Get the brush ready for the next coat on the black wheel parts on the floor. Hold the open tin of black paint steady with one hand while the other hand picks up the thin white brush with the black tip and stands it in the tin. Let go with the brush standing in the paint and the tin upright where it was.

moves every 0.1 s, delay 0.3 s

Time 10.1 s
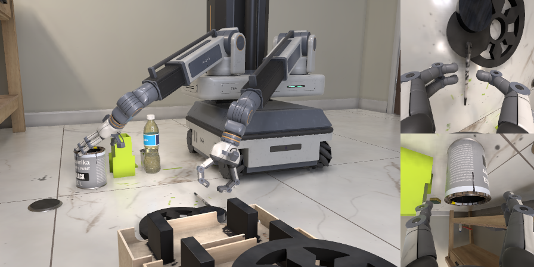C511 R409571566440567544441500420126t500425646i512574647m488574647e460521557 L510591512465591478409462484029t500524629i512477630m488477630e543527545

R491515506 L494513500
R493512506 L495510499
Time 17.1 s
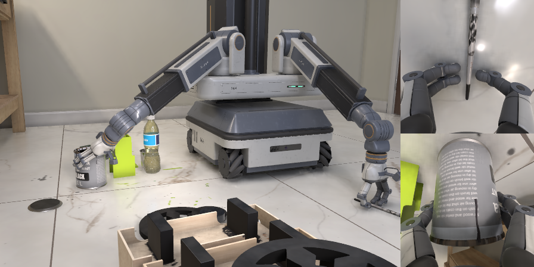C511 R401587572440567544441500419101t500438646i512556647m488556647e453534561 L637609520501600498414500449026t500523629i512480630m488480630e632536543

L500497500t500501500
R501493499 L500486500498500500500
R502487498 L500474501497501500500
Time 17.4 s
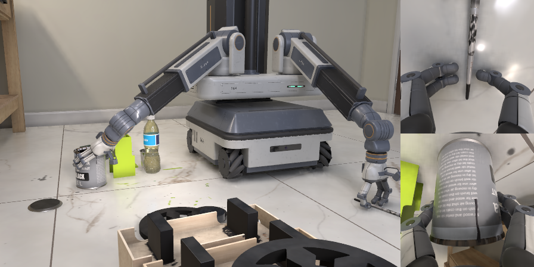C511 R401587572440567544441500419101t500438646i512556647m488556647e453534561 L637608520501600498414500449028t500523630i512478631m488478630e632536543

R504478495 L499472502497507499500
R508473490 L499478501497513499500
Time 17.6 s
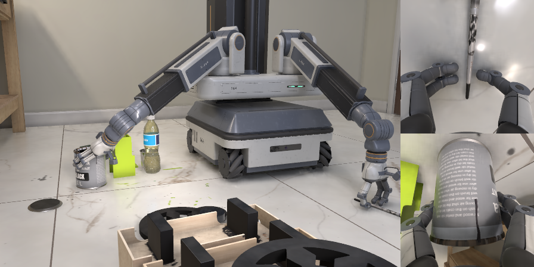C511 R401587572440567544441500419101t500438646i512556647m488556647e453534561 L637608520501600497414500449029t500524630i512478631m488478631e632536543

R516469481500499500500 L499484501498516499500
R524471474500497500500 L500488501499518498500
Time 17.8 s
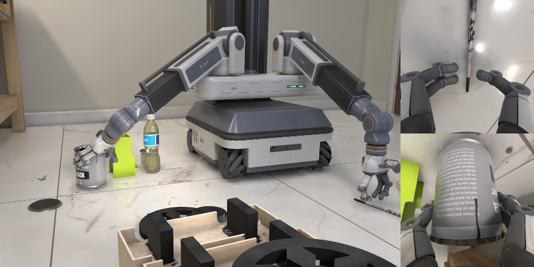C511 R402584571440567544441500419101t500438646i512556647m488556647e453532561 L637601520502600495413499450029t500524630i512478631m488478631e632531545

R529477471500494500500 L500490501500519498500
R531482470500492500500 L499490501500519498500
